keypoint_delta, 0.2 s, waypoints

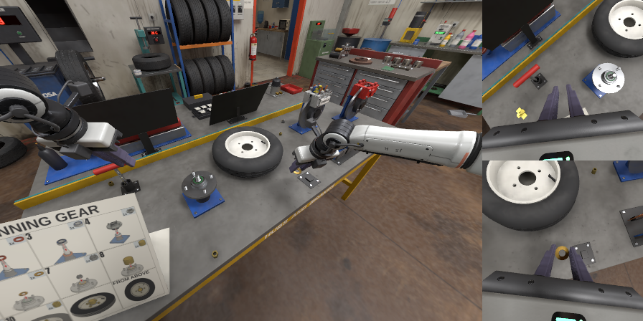R 227 465 454, -9 91 42, 98 0 21, 35. L -341 327 345, -1 91 42, 100 1 0, 20. Base. Head 0 43. Camera 1366, 0 68 73, 100 0 0

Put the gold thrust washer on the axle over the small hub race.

R454488492502500497480500500 L500500500 B500500500
